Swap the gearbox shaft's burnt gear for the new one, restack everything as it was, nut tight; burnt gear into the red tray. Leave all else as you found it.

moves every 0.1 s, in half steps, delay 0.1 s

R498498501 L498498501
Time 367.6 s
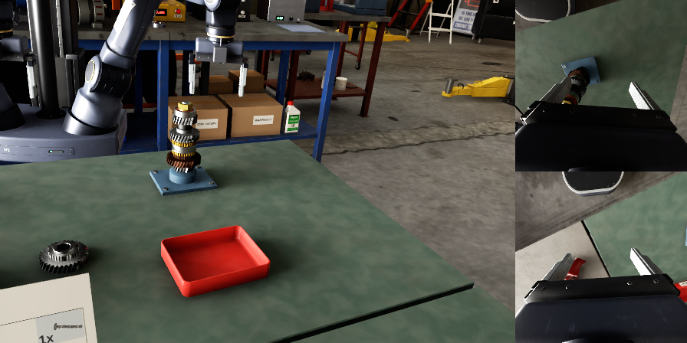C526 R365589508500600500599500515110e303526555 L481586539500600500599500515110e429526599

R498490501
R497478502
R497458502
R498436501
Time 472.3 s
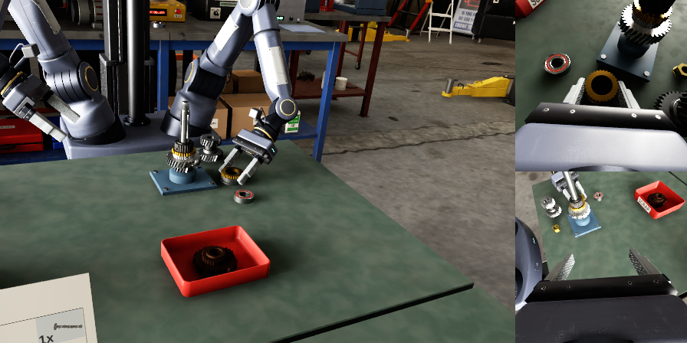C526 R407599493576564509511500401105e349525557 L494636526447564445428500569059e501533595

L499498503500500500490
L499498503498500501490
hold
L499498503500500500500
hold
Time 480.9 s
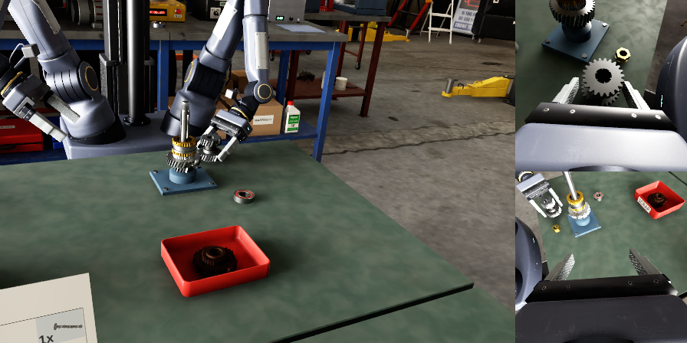C526 R407599493576564509511500401105e349525556 L476634556447564444427500569071e496524615

L501500502500500500460
L501500502500500500490
L501500502500500500490
L501500502500500500490
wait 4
L501480502
L501454502
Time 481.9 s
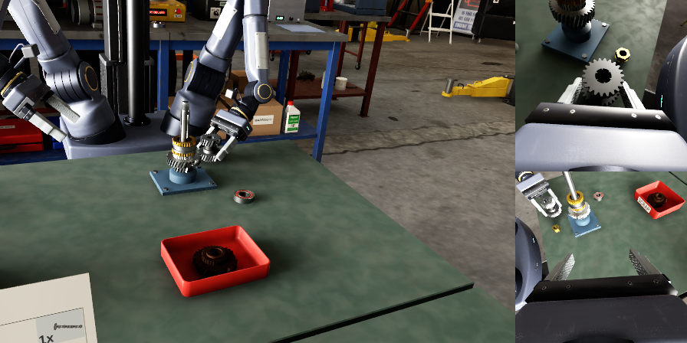C526 R407599493576564509511500401105e349525556 L476634556447565445427500569071e495523617

L498418501
L499392503
L499378503
L500376500
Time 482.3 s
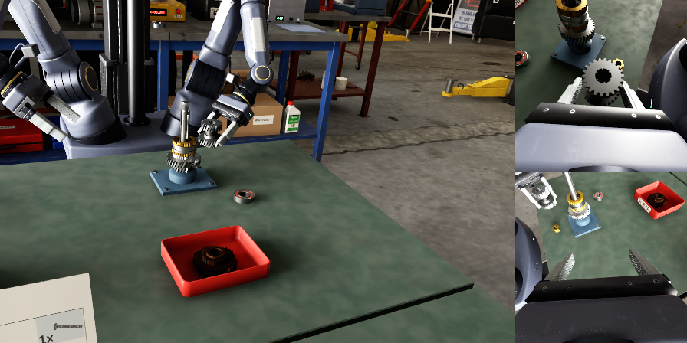C526 R407599493576564509511500401105e349525557 L476620556448565445428500569071e491521635

L498382494
L497380488
L490386478
L485394462
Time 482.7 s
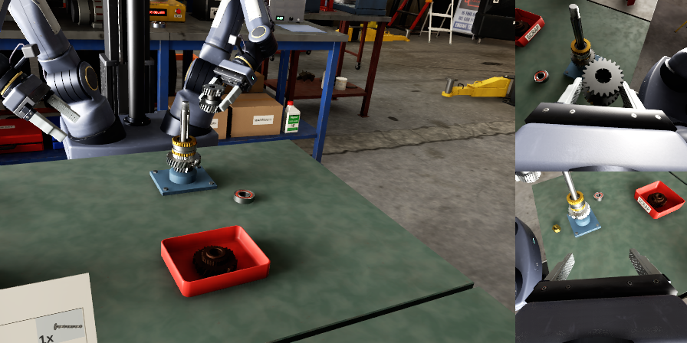C526 R407599493576564509511500401105e349525556 L476592555448565445428500569071e489525658

L477408439
L471428421
L467454407
L463476402
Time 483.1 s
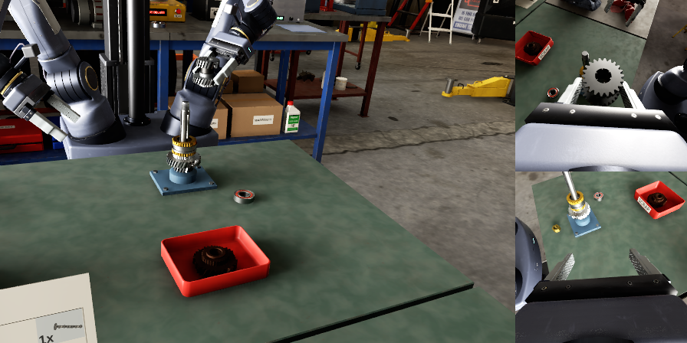C526 R407599493576564509511500401105e349525556 L472577543448565445428500569071e490523651

L466496403
L469506415
L482518445
L492524477
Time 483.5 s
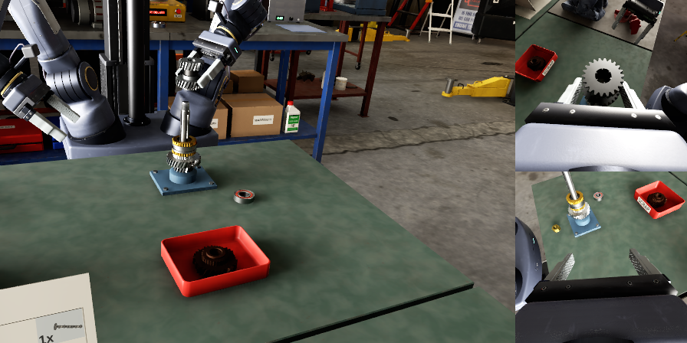C526 R407599493576564509511500401105e349525557 L464576520447565445428500569071e489520628

L501516494
hold
L502496503
hold
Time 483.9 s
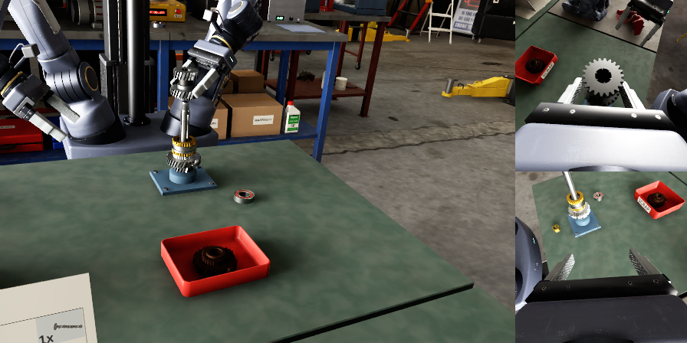C526 R407599493576564509511500401105e349525557 L463579518447565445427500569071e489520626

L500498504
L502510503
L502524503498500501500
L500538504
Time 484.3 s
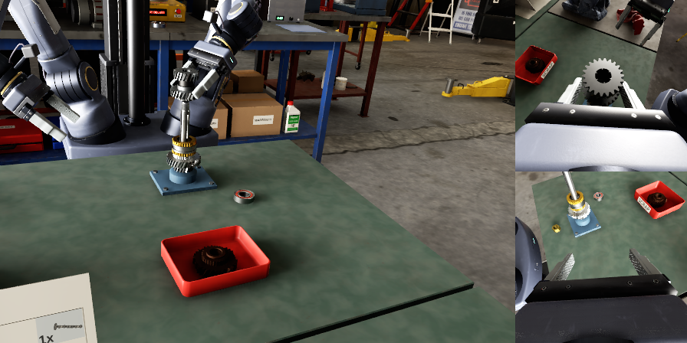C526 R407599493576564509511500401105e349525557 L463582519448565444427500569071e489520626

L500546504
L499558503
L501564502
L502566503
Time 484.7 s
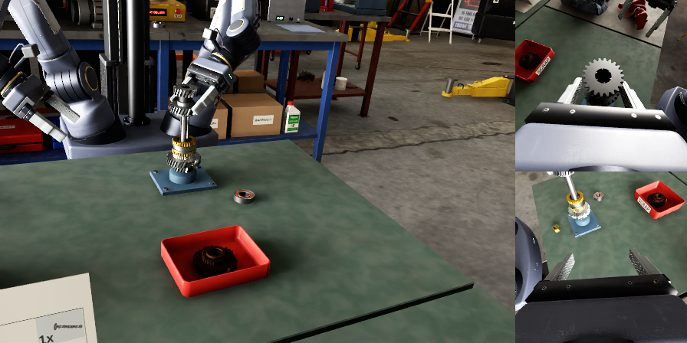C526 R407599493576564509511500401105e349525557 L463593519447564444427500569071e490521620

L502556503
L500542504
L500526504
L500510504
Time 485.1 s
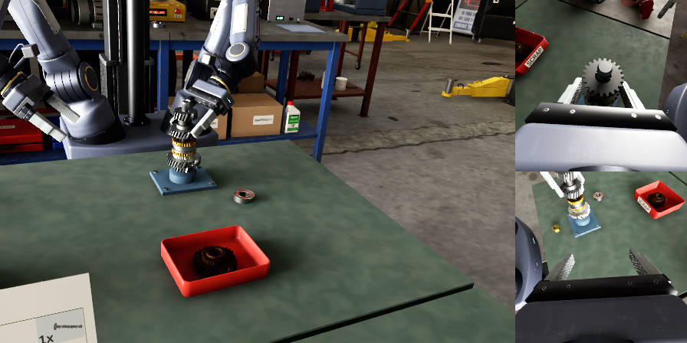C526 R407599493576564509511500401105e349525557 L463605519447564444427500569071e492522615

hold
hold
L499502503500500500522
hold
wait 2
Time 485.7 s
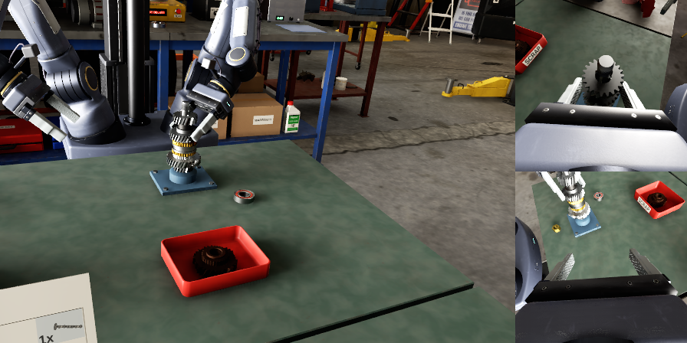C526 R407599493576564509511500401105e349525556 L463606519447564444427500569073e492522615

hold
hold
L501498502
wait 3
L510486512
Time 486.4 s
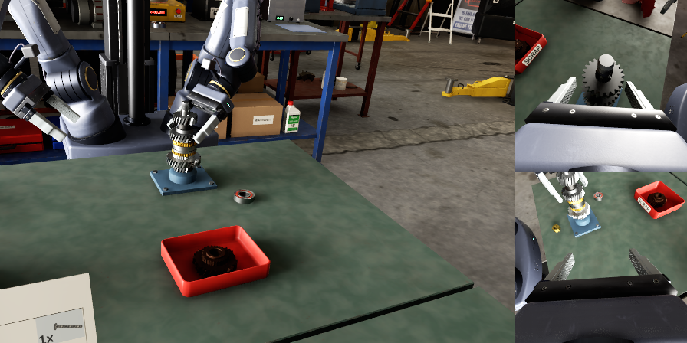C526 R407599493576564509511500401105e349525556 L463606519447564444427500569093e492522615

L522472526
L536458538
L546454539505498497500
L557474515516496485500
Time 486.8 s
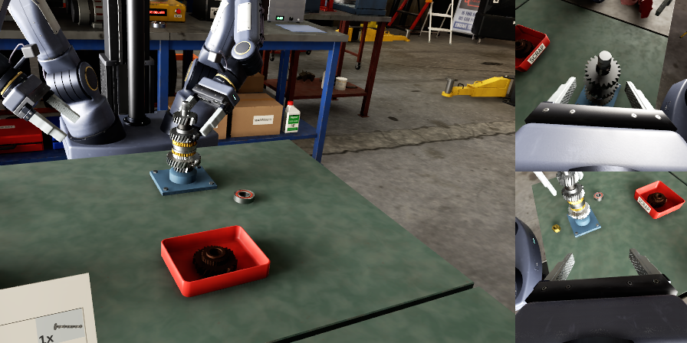C526 R407599493576564509511500401105e349525556 L469600524448564444427500569093e492521625

L568498487529492474478
L573520462536488467500
L573530451541486464500
L569538449544486465500e461516380
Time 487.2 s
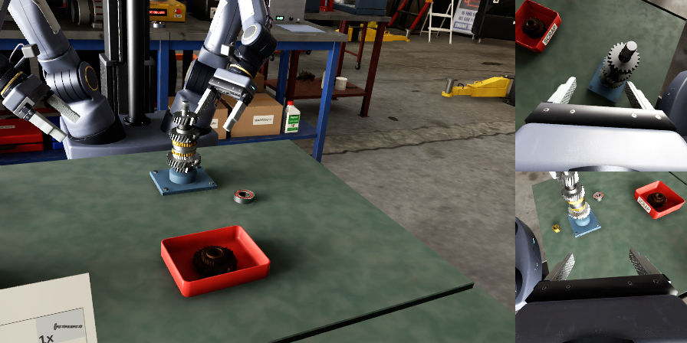C526 R407599493576564509511500401105e349525556 L484601520465584458423500564086e489522613

L565544449542486466500e457528373
L558552453540488470500
L553562457538490473500
L543572467529492479500
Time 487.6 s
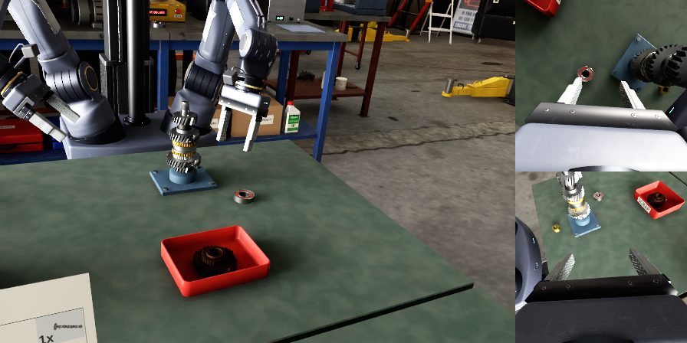C526 R407599493576564508511500401105e349525557 L497611509489598485417499556071e481530586

L532580475521494484500
L520580487512494490500
L508570495507498496500
L503542501502500499500
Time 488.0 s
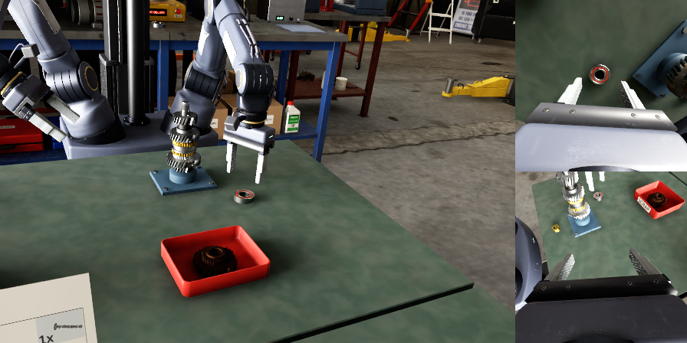C526 R407599493576564509511500401105e349525557 L503628504500600500415500552071e479540573

L501516502
hold
hold
hold
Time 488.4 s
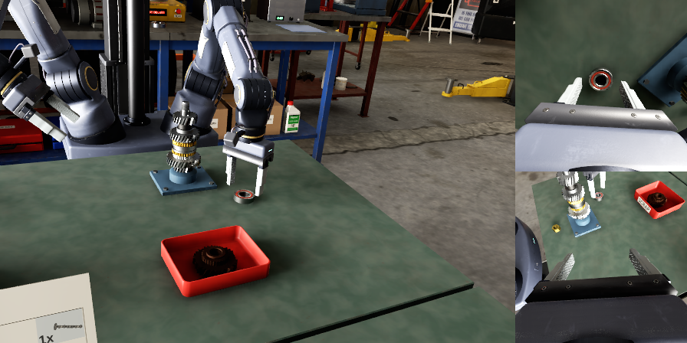C526 R407599493576564509511500401105e349525557 L503632504500600500415500552071e479541572

L501512502
L500528500
L500532500
L499524503
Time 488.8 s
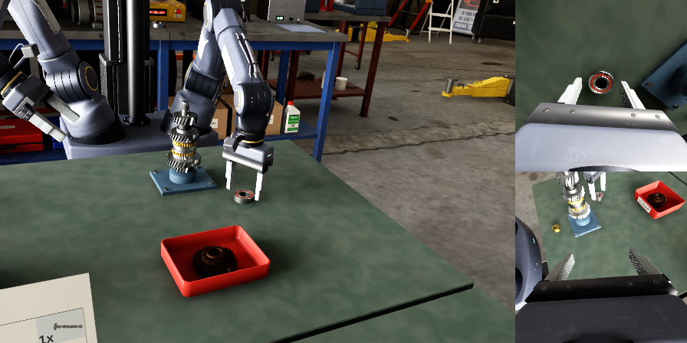C526 R407599493576564509511500401105e349525557 L504637504500600500415500552071e480542570

L500514504
L499504503
hold
L501498502500500500460
L501498502500500500460
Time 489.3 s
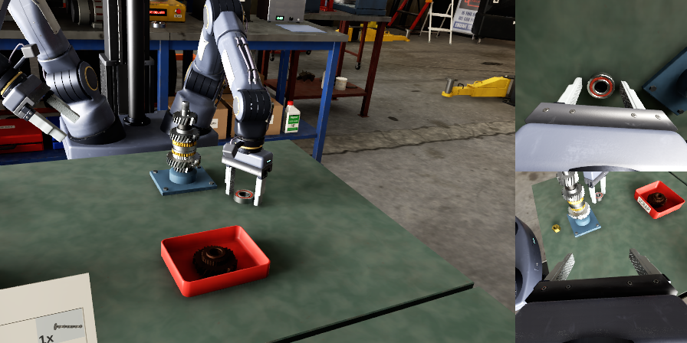C526 R407599493576564509511500401105e349525557 L503638504500600500415500552071e480543570

L501498502500500500460
hold
L499498503500500500460
L499498503500500500460
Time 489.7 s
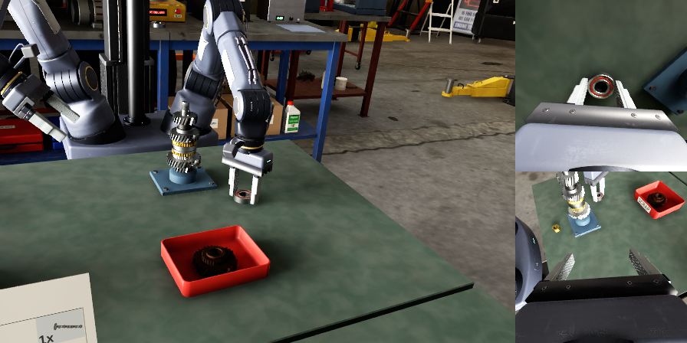C526 R407599493576564509511500401105e349525557 L503638504500600500415500552049e480543570

L499498503500500500490
L501498502500500500490
L501498502500500500490
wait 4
L499478503
L499452503
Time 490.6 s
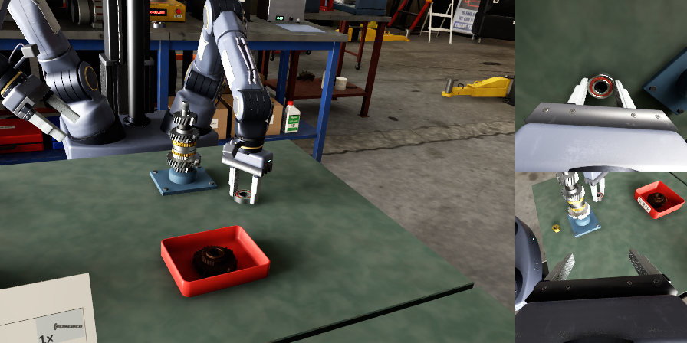C526 R407599493576564509511500401105e349525557 L503637504500600500415500552048e480543570

L501418502
L501396502
L499386503
L498382504
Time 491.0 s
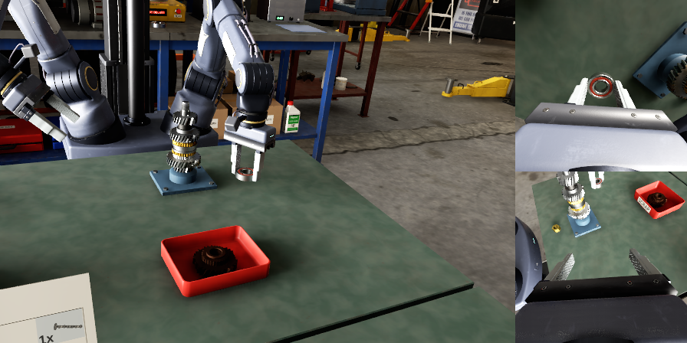C526 R407599493576564509511500401105e349525557 L503617504500600500415500552048e479537576

L494382506
L487386509
L471390514
L455396519
